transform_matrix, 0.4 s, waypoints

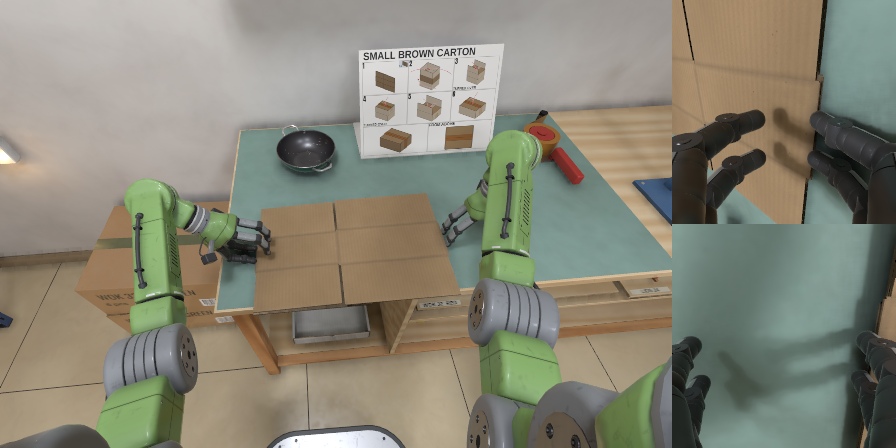R 558 -375 756, 0 -4 -100, -1 100 -4, 125, tips 18 -74 147, 18 67 149, -18 67 149, -18 -74 147. L 552 147 751, 2 -66 -75, -1 75 -66, 35, tips 19 28 146, 18 -23 145, -18 -23 145, -18 29 146. Base. Head -4 52. Camera 109 -6 1401, 61 -4 -79, -7 -100 0
right matrix: -1.000 -0.009 0.002 0.558 -0.009 0.999 -0.040 -0.375 -0.002 -0.040 -0.999 0.756; gripper: 0.125; thumb: 0.018 -0.074 0.147; index: 0.018 0.067 0.149; middle: -0.018 0.067 0.149; ring: -0.018 -0.074 0.147
left matrix: -1.000 -0.009 0.017 0.552 -0.018 0.749 -0.662 0.147 -0.007 -0.662 -0.749 0.751; gripper: 0.035; thumb: 0.019 0.028 0.146; index: 0.018 -0.023 0.145; middle: -0.018 -0.023 0.145; ring: -0.018 0.029 0.146
base: 0.000 0.000 0.000
head: -0.068 0.905

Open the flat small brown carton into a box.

right matrix: -1.000 -0.011 0.000 0.558 -0.011 0.999 -0.033 -0.361 0.001 -0.033 -0.999 0.797; gripper: 0.126; index: 0.018 0.080 0.144; middle: -0.018 0.080 0.144
left matrix: -1.000 -0.011 0.017 0.552 -0.019 0.743 -0.669 0.144 -0.005 -0.669 -0.743 0.748; gripper: 0.026; thumb: 0.019 0.024 0.146; index: 0.018 -0.020 0.145; middle: -0.018 -0.020 0.145; ring: -0.018 0.022 0.145
